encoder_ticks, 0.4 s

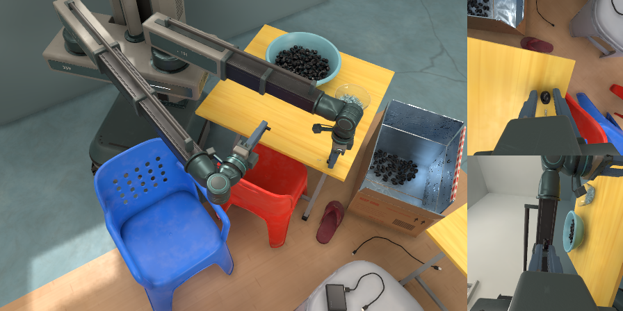R joints -52 217 236 90 -111 0, 353 570 803, -96 29 0, 0 0 -100, 8. L joints 73 119 148 0 -90 20, 252 809 564, 1 0 -100, 100 4 1, 27. Torso joints 315. Camera 1040 642 1693, -54 -12 -84, -25 97 2
1461,217,236,3073,781,2044,8,2873,119,148,2051,1029,2272,27,315

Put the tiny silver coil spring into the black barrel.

1461,217,236,3074,781,2044,0,2873,119,147,2051,1029,2272,27,319
